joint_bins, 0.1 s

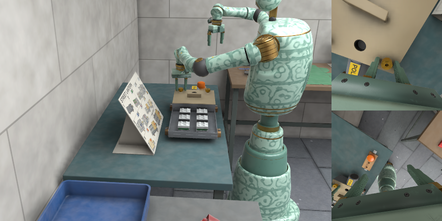R joints 125 71 -111 105 -118 116 -156, 419 -398 309, 1 0 -100, -50 -87 -1, 110. L joints 73 9 -75 69 103 -112 -151, 521 32 113, 0 -1 -100, 90 43 0, 40. Torso joints 399. Base. Camera -67 1894 792, 32 -87 -39, -94 -34 0

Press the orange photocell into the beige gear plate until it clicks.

122 127 130 129 129 122 142 176 131 129 128 130 133 124 132 92 128 128 128 128
